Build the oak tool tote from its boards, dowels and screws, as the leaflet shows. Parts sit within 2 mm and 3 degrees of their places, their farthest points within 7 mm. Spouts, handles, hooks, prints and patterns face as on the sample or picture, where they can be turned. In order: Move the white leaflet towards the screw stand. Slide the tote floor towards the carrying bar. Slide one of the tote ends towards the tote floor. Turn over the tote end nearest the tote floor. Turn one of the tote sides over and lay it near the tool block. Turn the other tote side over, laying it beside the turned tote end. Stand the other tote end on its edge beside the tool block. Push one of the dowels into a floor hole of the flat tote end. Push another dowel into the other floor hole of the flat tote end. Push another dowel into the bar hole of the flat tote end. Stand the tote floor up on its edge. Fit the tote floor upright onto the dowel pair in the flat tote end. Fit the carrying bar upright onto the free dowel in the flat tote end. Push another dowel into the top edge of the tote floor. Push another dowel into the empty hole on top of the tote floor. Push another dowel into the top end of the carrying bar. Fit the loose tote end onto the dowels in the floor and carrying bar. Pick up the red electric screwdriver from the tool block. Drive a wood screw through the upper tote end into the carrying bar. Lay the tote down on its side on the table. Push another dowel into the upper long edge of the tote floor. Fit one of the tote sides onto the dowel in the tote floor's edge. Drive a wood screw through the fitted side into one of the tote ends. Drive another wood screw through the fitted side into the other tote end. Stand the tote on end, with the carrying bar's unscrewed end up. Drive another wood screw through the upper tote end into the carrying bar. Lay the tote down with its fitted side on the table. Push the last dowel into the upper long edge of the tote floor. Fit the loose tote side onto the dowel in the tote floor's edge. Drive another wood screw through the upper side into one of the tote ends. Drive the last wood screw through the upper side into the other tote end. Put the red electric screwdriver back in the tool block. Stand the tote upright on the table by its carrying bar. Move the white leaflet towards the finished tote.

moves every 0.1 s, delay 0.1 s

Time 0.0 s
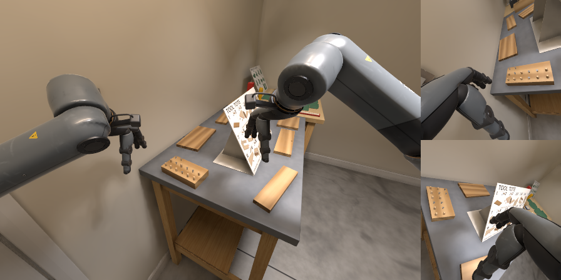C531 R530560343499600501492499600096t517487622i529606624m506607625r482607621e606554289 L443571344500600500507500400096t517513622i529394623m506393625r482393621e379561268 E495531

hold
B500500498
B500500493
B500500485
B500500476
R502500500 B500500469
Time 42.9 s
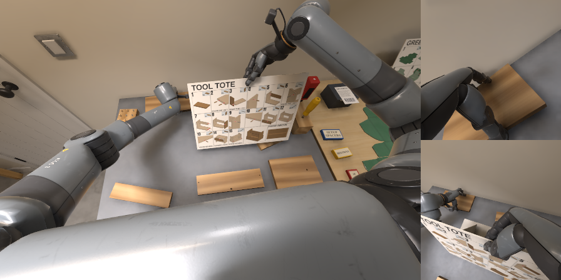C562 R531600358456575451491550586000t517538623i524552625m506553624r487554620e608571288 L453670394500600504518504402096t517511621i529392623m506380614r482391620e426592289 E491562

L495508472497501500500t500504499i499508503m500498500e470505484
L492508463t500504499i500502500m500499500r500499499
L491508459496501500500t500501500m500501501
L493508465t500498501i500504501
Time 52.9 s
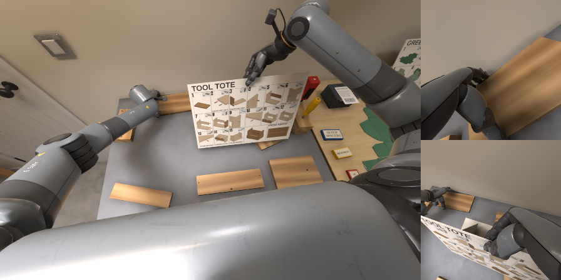C562 R531600357456575451491550586000t517538623i524551625m506553624r487554620e608571288 L428673391500600501517501401096t517526616i530382616m506382618r481382614e414590285 E491562

hold
L501501492
L505501480
L507500469500501500500e471504478
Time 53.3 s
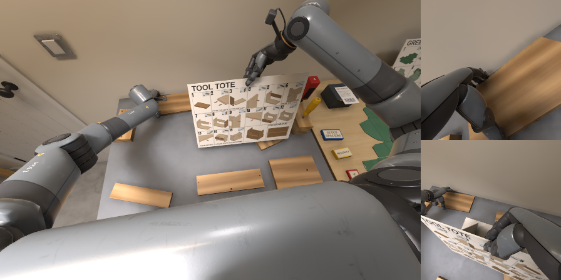C563 R531600357456575451490550586000t517538623i524551625m506553624r487554620e608571288 L428673390500600501517501402096t517526616i530382616m506382618r481382614e413591284 E491562

L508500463e470503475
Rt507530485 L508501462499502500500
L509501462i500509504r500503501
L509501463
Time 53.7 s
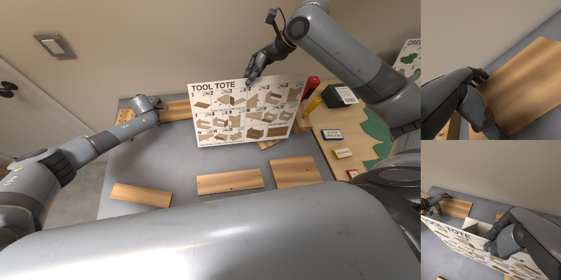C562 R531600357456575451490550586000t517538623i524551625m506553624r487554620e609571288 L432672376500600501516501401096t517526616i530382616m506382618r481382614e402592274 E491562

L509501463
L507501462499502500500
L504501461e482498476
L502501461500502500500e483497475
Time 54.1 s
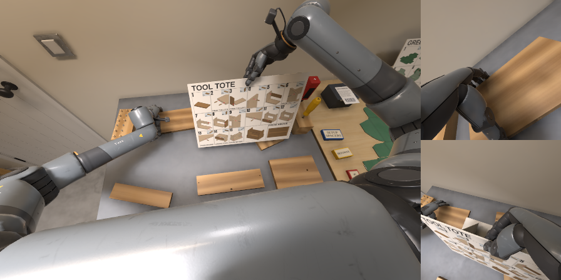C563 R531600357456575451490550586000t517538623i524551625m506553624r487554620e608571288 L435672361500600500515500401096t517525616i530382616m506382618r481383614e394593263 E491562

L502502461500502500500e485497474
L501502461
L501502461500502500500t500488505i500509503r499502501
L499502461i500509503r499502501
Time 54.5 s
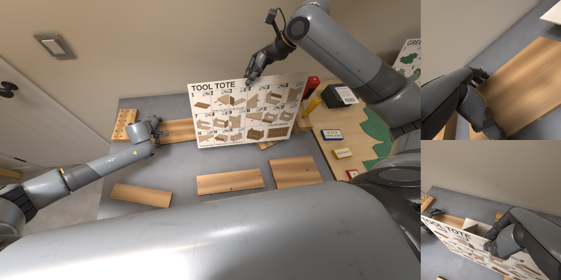C563 R531600357456575451491550586000t517538623i524551625m506553624r487554620e609571288 L436672345500600500513500401096t517525616i530382616m506382618r481383614e388592253 E491562

L496502461i500508503r499502501
L490502463499501500500i500508503r499502502
L486502464i501508504r499503502e485485475
L482502465500501500500t499488505i501508504r499504502e486482475
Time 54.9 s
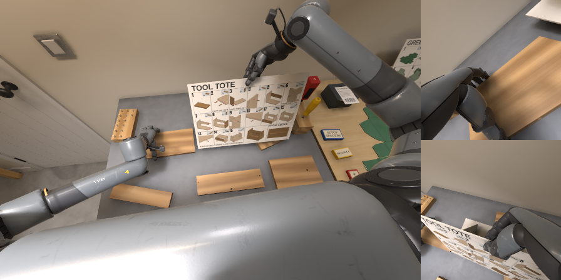C563 R531600357456575451490550586000t517538623i524551625m506553624r487554620e608571288 L434672330500600500512500401096t517526616i530382616m506382618r481383614e382590241 E491562

L480502465i501508504r500505502
L481502468i501509504r500505502
L483502471i501509504m500505502r499504502
L487502478i501509504r499504502
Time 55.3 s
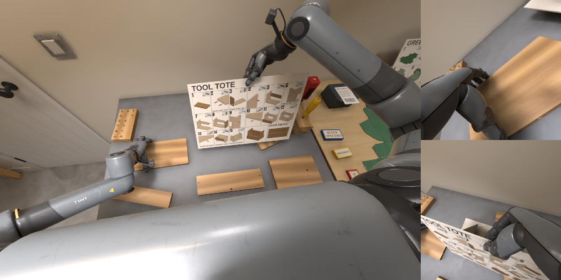C563 R531600357456575451490550586000t517538623i524551625m506553624r487554620e608571288 L427672317500600501511501401096t518525616i530382616m506382618r481383615e377583231 E491562

L493502488i501508503r499504502
L497502496t498487505i501508503r499505502
Li501508503r499505502
Li501508504r499505502
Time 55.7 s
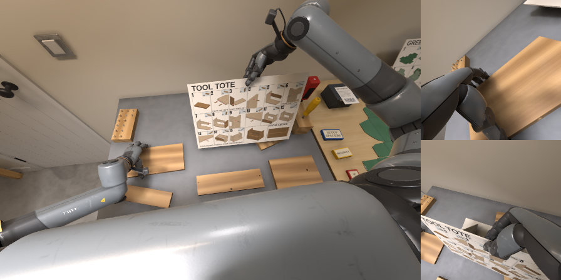C562 R531600357456575451490550586000t517538623i524551625m506553624r487554620e608571288 L424672311500600501511501401096t517526616i530383616m506383618r481384615e376579227 E491562

L500500500500500500500i501508504r499505502
Li501508504r499505502
Li501508503r499505502
Lt500487506i501508503r499505502
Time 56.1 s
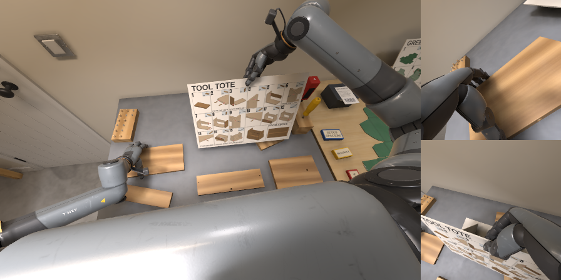C562 R531600357456575451491550586000t517538623i524551625m506553624r487554620e609571288 L424672311500600501512501401096t516526616i530383617m506383619r481384615e376580226 E491562

Lt500492504i501504502m500502501r500503501
L499501499t500498501i500500501m500501500r500501500
L498502499499500500500t500500499i500499499m500499499r500499499
Lt500501499i500499499m500498499r500498499
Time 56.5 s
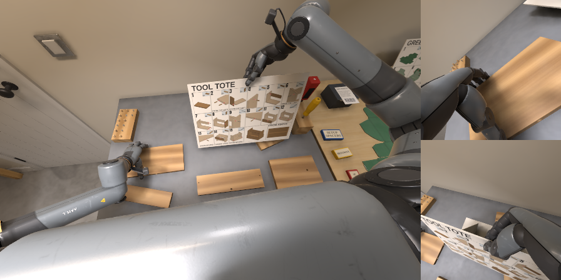C563 R531600357456575451491550586000t517538623i524551625m506553624r487554620e608571288 L424672311500600501511501401096t516527616i530382617m506383619r481384615e376580226 E491562

L499501500i500499498m500498498r500498499
Lt500504497i500498498m500498498r500498498
Lt500507493i501492493m500492494r499491493
Lt500511489i501488490m500489491r499489491
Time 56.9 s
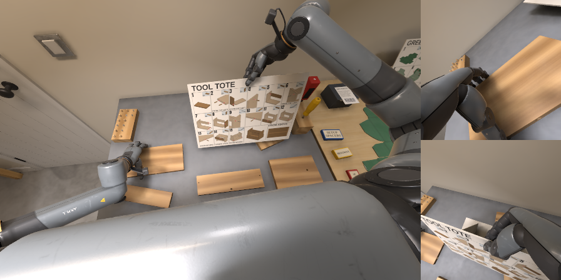C563 R531600357456575451491550586000t517538623i524551625m506553624r487554620e609571288 L423672311500600500512500401096t517526616i531380614m506380616r481381613e376579227 E491562

Lt500515488i501492493
Li500497497
hold
Lt499514490r500499499
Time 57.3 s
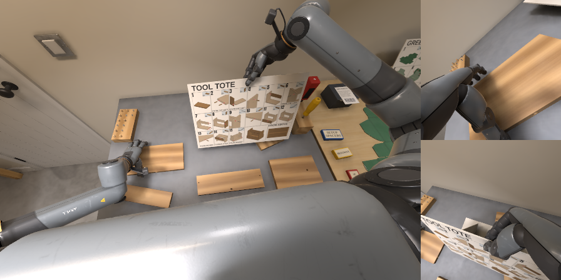C562 R531600357456575451491550586000t517538623i524551625m506553624r487554620e609571288 L423672311500600500511500401096t518523616i532370606m506369608r480370605e376579227 E491562

Lt500503496
hold
hold
Rm500490495r500499500
hold
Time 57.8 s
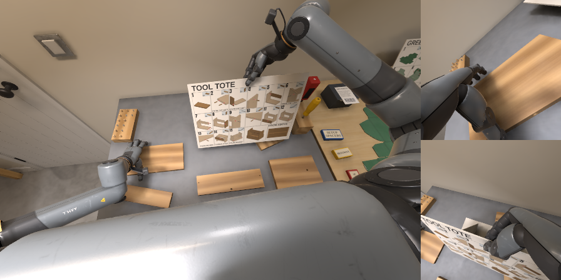C563 R531600357456575451491550586000t517538623i524551625m506553624r487554620e609571288 L423672311500600500512500401096t517537606i532370606m506369607r479369604e376579227 E491562

hold
R490499508 L500486500
R479499517 L500473500
R471499523 L499470500
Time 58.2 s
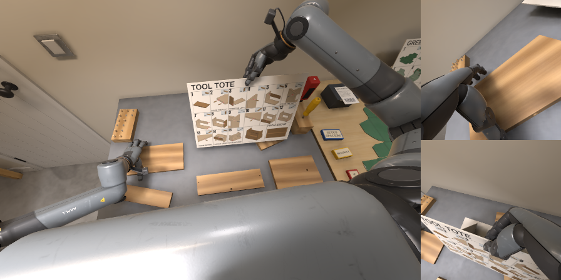C562 R529600359456575451490550586000t517538623i524551625m506553624r487554620e607572289 L423670311500600500511500401096t517537606i532370606m506369607r479369604e375578227 E491562

R469500525 L499476500
R468500526 L499485500
R469499525
R470499525
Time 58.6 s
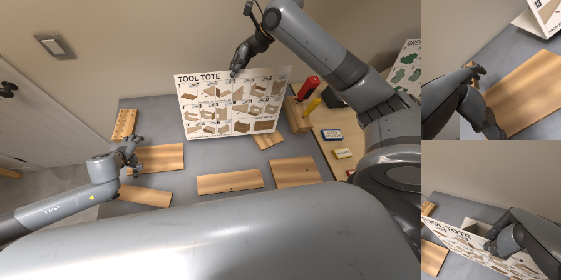C563 R517600369456575451490551586000t517538623i524551625m506553625r487554620e596574301 L423660311500600500511500401096t517537606i532370606m506369607r479369604e373571226 E491562

R469499525
R469500524
R468500523 L500500500
R466500520
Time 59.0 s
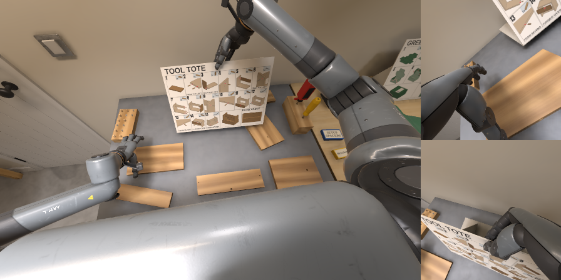C563 R503600380456575451490551586000t517538623i524551625m506553625r487554620e581573311 L423660311500600500511500401096t517537606i532370606m506369607r479369604e372571226 E491562

R464500516
R462500510
R461500506
R460500503
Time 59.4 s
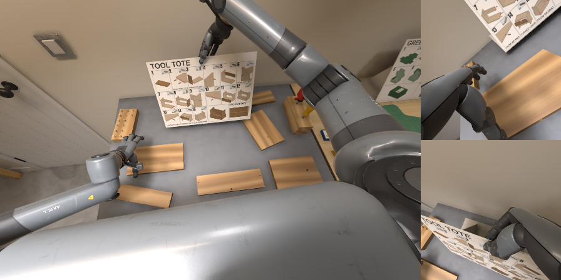C563 R488601387456575451490551586000t517538623i524551625m506553625r487554620e566570317 L423660311500600500511500401096t517537606i532370606m506369607r479369604e373571226 E491562

R460500502
R460501501
R462502501
R468505501
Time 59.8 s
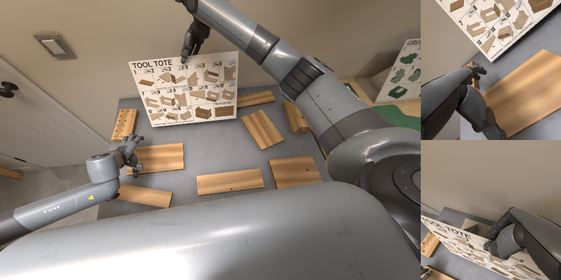C563 R470601388456575451490551586000t517538623i524551625m506553625r487554620e552567320 L423660311500600500511500401096t517537606i532370606m506369607r479369604e373571226 E491562

R475508501
R487513501
R497516500
R501511499
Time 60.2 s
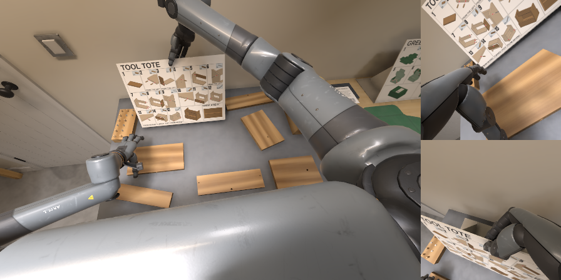C563 R460605389456575451490550586000t517538623i524551625m506553625r487554620e541566320 L424660311500600500511500401096t517537606i532370606m506369607r479369604e373571226 E491562

hold
hold
hold
hold
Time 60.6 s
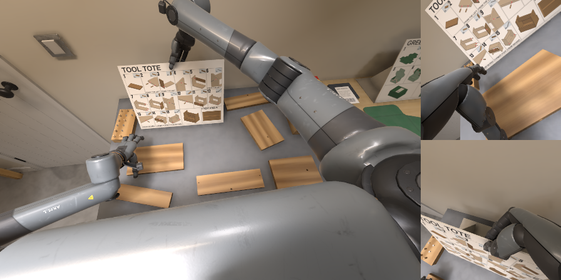C563 R460608389456575451490550586000t517538623i524551625m506553625r487554620e541567319 L423660311500600500511500401096t517537606i532370606m506369607r479369604e372571226 E491562

hold
R501502500
R501504500r500497499
hold
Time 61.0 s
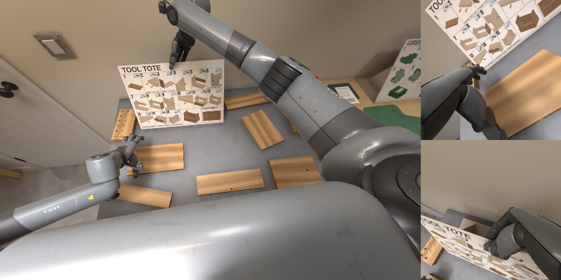C563 R460608389456575451490550586000t517538623i524551625m506553625r487554620e541567319 L423660311500600500511500401096t517537606i532370606m506369607r479369604e373571226 E491562

hold
hold
hold
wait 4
R500500499
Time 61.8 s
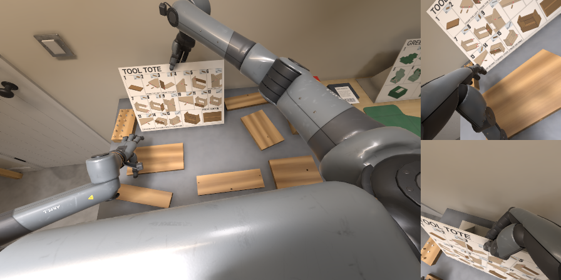C563 R460609389456575451490550586000t517538623i524551625m506553625r487554620e541568319 L423660311500600500511500401096t517537606i532370606m506369607r479369604e373571226 E491562

R500502499
hold
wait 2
R500501499
R500503499
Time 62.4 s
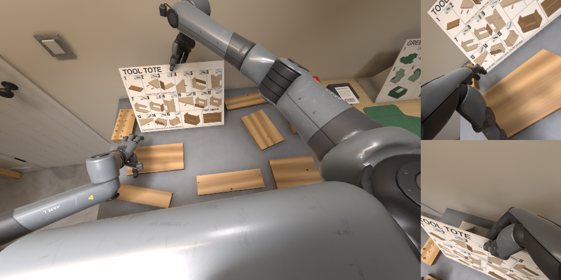C563 R460610389456575451490550586000t517538623i524552625m506553625r487554620e541568319 L423660311500600500511500401096t517537606i532370606m506369607r479369604e373571226 E491562

Rt505529486
hold
hold
R501501500
R501502500
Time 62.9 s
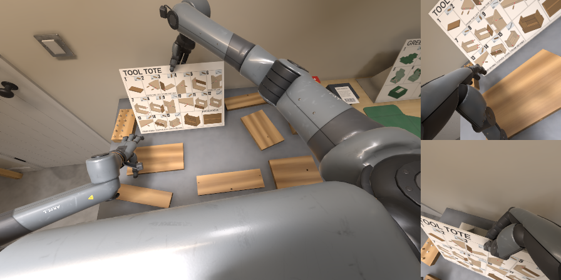C563 R460611389456575451490550586000t517539623i524552625m506553625r487554620e541568319 L423660311500600500511500401096t517537606i532370606m506369607r479369604e373571226 E491562

hold
hold
R500500499
hold
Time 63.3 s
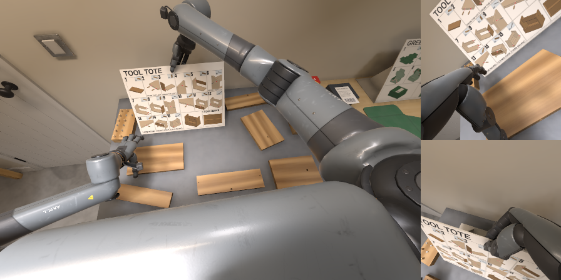C563 R460612389456575451491550586000t517539623i524552625m506553625r487554620e540569319 L423660311500600500511500401096t517537606i532370606m506369607r479369604e373571226 E491562

Rt504522491i499486494m500492496
Rt501508497i500495498m500497498r500499500
Rt500499500i500501500m500501500r500501500
Rt500499500i500501500m500501500r500502500
Rt500499500i500502500m500502500r500502500
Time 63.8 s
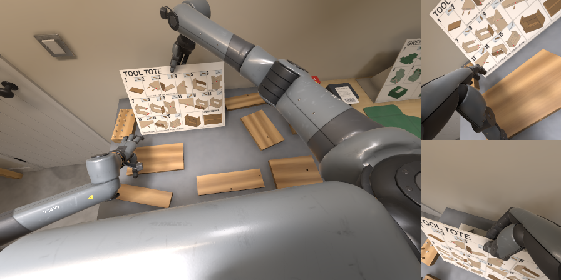C563 R460612389456575451490550586000t517537623i524553625m506554625r487554621e541569319 L423660311500600500511500401096t517537606i532370606m506369607r479369604e373571226 E491562

Rt500498500i500502500m500502500r500503500
Rt500495500i501507500m500506500r499506500
Rt500490500i501513499m500511500r499510500
R500500500t500486500i502516499m500515500r499510500
Ri501513500m500512500r499512500
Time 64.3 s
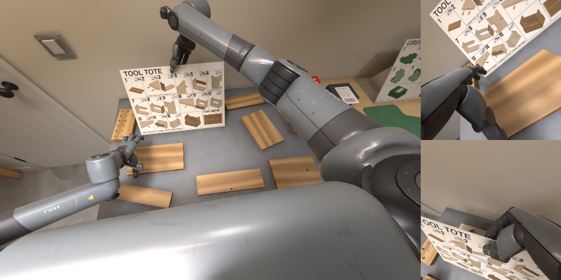C562 R460612389456575451491550586013t517531623i525561625m506561625r486561620e540569319 L423660311500600500511500401096t517537606i532370606m506369607r479369604e373571226 E491562

hold
Ri500502500
hold
hold
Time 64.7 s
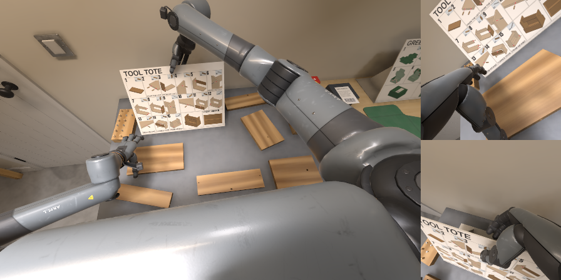C562 R460612389456575451491550586035t517521623i526573625m506573625r485573620e540569319 L423660311500600500511500401096t517537606i532370606m506369607r479369604e373571226 E491562

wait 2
R504493504e502492503
R508485508
R508477509
R505474505
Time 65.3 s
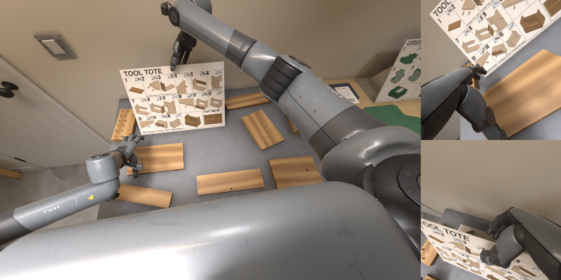C562 R461609391456575451491550586036t517520623i526573625m506573625r485573620e541566320 L423660311500600500511500401096t517537606i532370606m506369607r479369604e373571226 E491562

R502475502
R501481500
R500489500
hold
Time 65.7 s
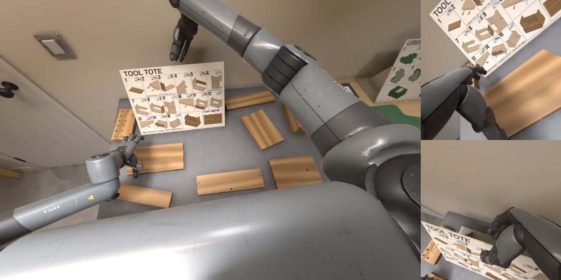C562 R463599392456575451491550586036t517520623i526573625m506573625r485573620e541562321 L423660311500600500511500401096t517537606i532370606m506369607r479369604e373571226 E491562

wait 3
R500500500
hold
hold
Rt500498501i500504501m500501500
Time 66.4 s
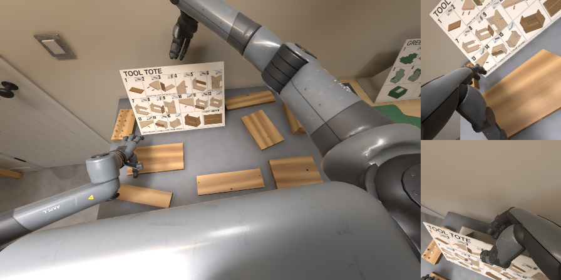C562 R463598392456575451491550586036t517520623i526573625m506573625r485573620e541561321 L423660311500600500511500401096t517537606i532370606m506369607r479369604e373571226 E491562

Rt499485502i502518499m500511500r500504501
Rt499466498i503533495m500529497r498520500
Rt500455489i505547484m500546489r496539493
Rt501460482i504534486m500540486r495547485
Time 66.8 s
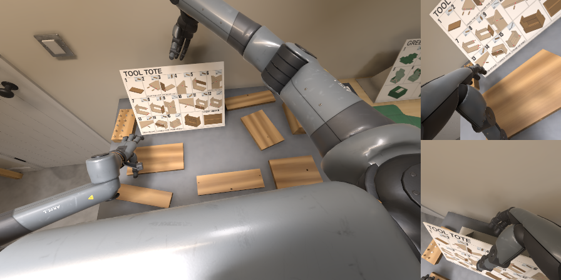C562 R462598392456575451491550586084t516496624i528599622m506593624r484587621e541561321 L423660311500600500511500401096t517537606i532370606m506369607r479369604e373571226 E491562

Rt501476485i502522487m500524489
Rt501489490m500514491
Rr499508495
hold
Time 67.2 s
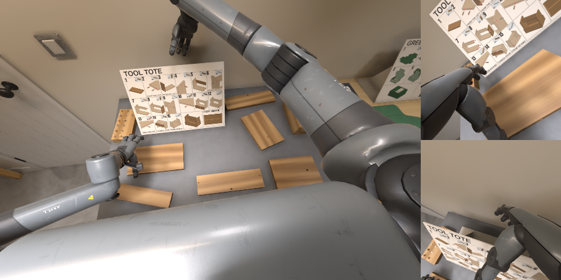C562 R463598392456575451491550586096t517464607i532629607m506629609r480627607e541561321 L423660311500600500511500401096t517537606i532370606m506369607r479369604e373571226 E491562

R508497498501502500500t500499499
R520491493503506498500
R534486488504510497500
R544481483505512496500
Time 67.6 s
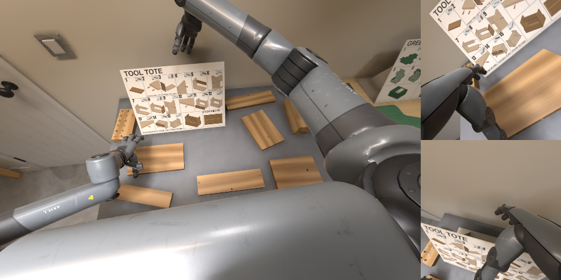C563 R468596390455578456497548588096t517464607i532629607m506631607r479631604e548563321 L424660311500600500511500401096t517537606i532370606m506369607r479369604e373571226 E491562

R548479481506513496500
R548478481506514495500
R547478482505514495500e546498487
R547478482505514495500e543494486
